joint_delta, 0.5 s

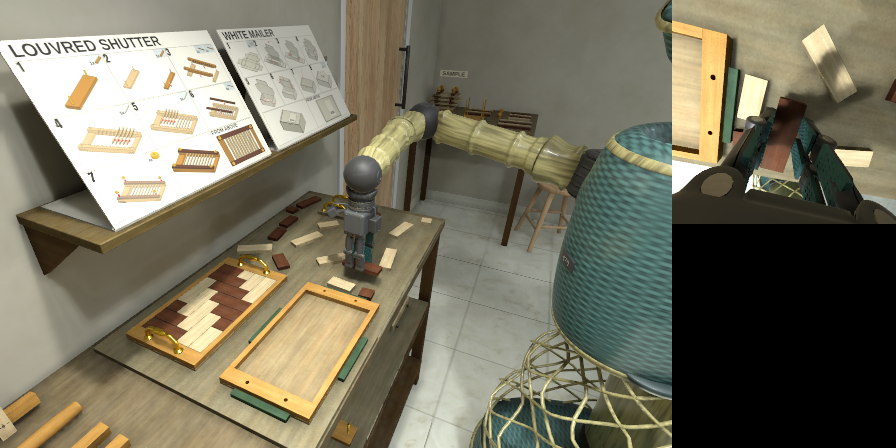R joints 98 38 85 112 96 88 97, 666 -61 75, 1 -1 -100, -39 -92 0, 32. Torso joints 517. Camera 617 797 634, 11 -87 -47, -99 -13 0

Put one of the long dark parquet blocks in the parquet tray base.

R502368509369516504492468 T498
